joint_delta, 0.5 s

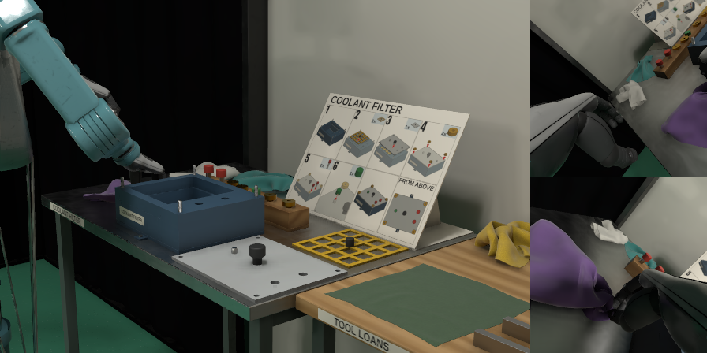R joints 28 33 -68 105 -1 -66 70, 407 -121 14, 3 1 -100, 100 6 3, 0, tips 16 41 122, 21 56 124, 4 57 124. L joints 20 31 -36 128 14 -86 38, 417 150 167, 6 -1 -100, -98 18 -6, 52, tips 15 -14 125, 21 -80 125, 4 -81 125. Torso joints 417. Base. Camera -447 -1663 511, 60 76 -24, 79 -62 0

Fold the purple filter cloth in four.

R507508508533518469488501t501508497i500494498m500498499 L500500500500500500500501t500500500i500500500m500500500 B500500500
